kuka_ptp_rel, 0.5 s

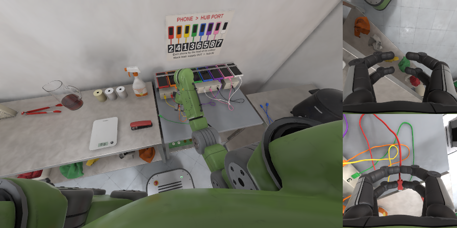R joints -5 -7 69 52 118 150 -32, 517 -162 117, 0 0 -100, -90 44 0, 0, tips 18 -6 131, 18 6 131, -18 12 130, -18 -12 130. L joints 75 -31 84 58 123 144 3, 175 555 103, 0 0 -100, -71 71 0, 21, tips 18 18 131, 18 -18 130, -18 -19 130, -18 19 131. Torso joints 710. Base. Camera 99 -13 742, 52 -11 -85, -20 -98 0

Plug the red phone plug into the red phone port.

R: PTP_REL {A1 -5.55, A2 26.13, A3 -20.85, A4 -4.89, A5 -0.97, A6 0.85, A7 51.23}
L: PTP_REL {A1 0.08, A2 -0.81, A3 2.53, A4 -1.68, A5 -0.04, A6 0.09, A7 -0.14}
L: GRIP(20.4)
SET_torso({t1 -6.1})
